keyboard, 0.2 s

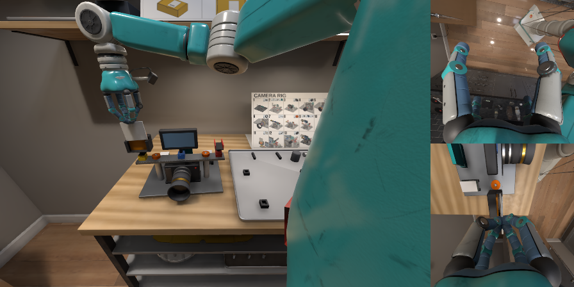R -247 135 400, 3 100 -4, -67 -1 -74, 0, tips 0 -5 122, 7 0 122, 0 7 123, -7 0 123. L -447 -240 -297, 0 100 0, 57 0 82, 126, tips 0 73 123, 73 0 123, 0 -73 123, -73 0 123. Base. Head -55 28. Camera 386, 0 47 88, 100 0 0

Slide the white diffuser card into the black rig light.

R> r2
